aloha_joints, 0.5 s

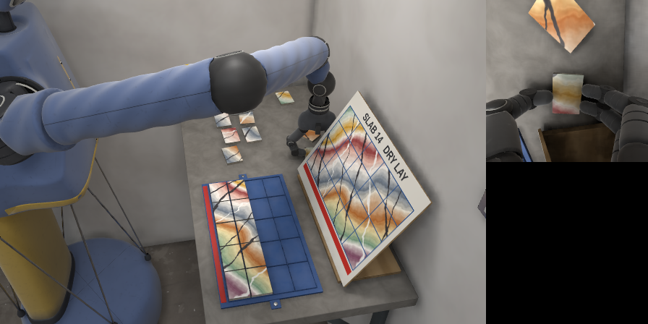R joints 111 18 -119 87 -68 20 167, 852 -53 849, 0 0 -100, 99 -15 0, 44, tips 0 -34 159, 15 33 161, -15 33 160. Torso joints 556. Base. Camera 539 -1137 1810, 6 74 -66, 100 -10 -1
[1.934, 0.311, -2.077, 1.525, -1.191, 0.357, 2.922, 0.29, 0.000, -0.034, 0.159, 0.015, 0.033, 0.161, -0.015, 0.033, 0.160, 0.556, 0.000, 0.000, 0.000]

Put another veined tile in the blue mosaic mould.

[1.947, 0.315, -2.068, 1.532, -1.204, 0.365, 2.922, 0.17, 0.000, -0.024, 0.155, 0.015, 0.025, 0.158, -0.015, 0.025, 0.158, 0.556, 0.000, 0.000, 0.000]
